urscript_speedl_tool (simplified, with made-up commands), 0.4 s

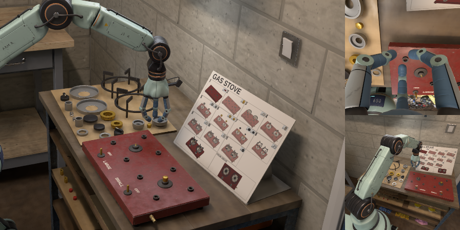R -4 867 1664, 1 100 -1, -1 -1 -100, 27, tips 0 -21 147, 18 11 146, -19 11 147. Base. Camera 988, 3 46 89, 100 -7 0

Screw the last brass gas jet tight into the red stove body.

speedl(in_tool([-0.027, -0.212, 0.069, 0.00, -0.03, -0.48]), a=5)
rq_move(207)
set_thumb([0.000, 0.000, 0.000])
set_index([0.000, 0.000, 0.000])
set_middle([0.000, 0.000, 0.000])
set_base([0.000, 0.000, 0.000])
